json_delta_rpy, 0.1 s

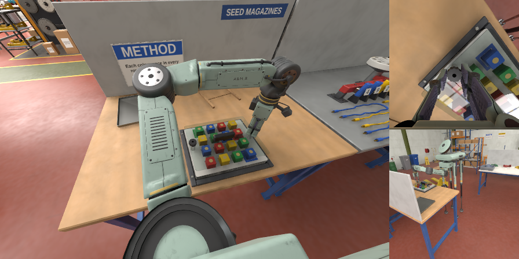R 551 -343 88, 0 0 -100, -72 69 0, 30. Base. Camera 234 -17 499, 66 -14 -74, -21 -98 0

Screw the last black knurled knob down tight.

{"arm": {"rotation": {"roll": 0.0, "pitch": 0.0, "yaw": -11.7}, "grip": 0.15}}
